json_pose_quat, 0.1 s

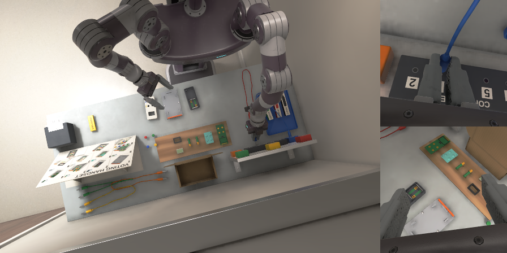R 264 -195 288, 53 57 -63, 82 -52 23, 94. L 512 208 90, 56 3 -83, -5 100 0, 12. Base. Camera 503 -141 1396, -8 3 -100, 19 98 1
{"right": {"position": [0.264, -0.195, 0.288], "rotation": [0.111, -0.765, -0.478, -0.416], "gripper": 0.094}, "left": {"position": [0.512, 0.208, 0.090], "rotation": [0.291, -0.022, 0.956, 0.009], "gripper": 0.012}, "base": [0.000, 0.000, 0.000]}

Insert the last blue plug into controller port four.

{"right": {"rotation": [0.111, -0.765, -0.478, -0.417]}, "left": {"position": [0.526, 0.209, 0.091], "rotation": [0.292, -0.023, 0.956, 0.009], "gripper": 0.000}}
